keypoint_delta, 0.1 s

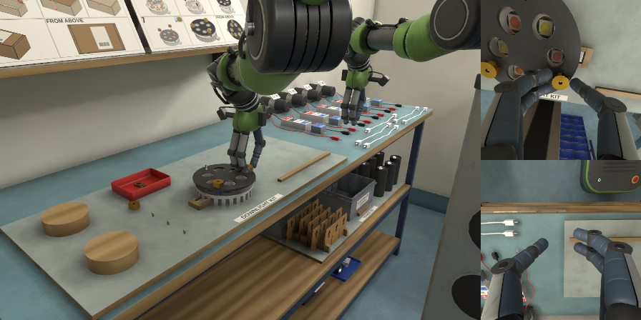R 327 293 1047, 0 100 -1, -59 0 -81, 36, tips 0 -27 146, 12 26 147, -12 26 147. L 20 347 825, -1 100 -4, 59 3 80, 26, tips 0 22 145, 12 -21 147, -12 -21 147. Base. Camera 425, 0 38 93, 100 0 0

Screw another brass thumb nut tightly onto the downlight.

R500500500503500504497500497t500499500i500500500m500500500 L499500500475500502523501504t500495500i500505500m500505500 B500500500
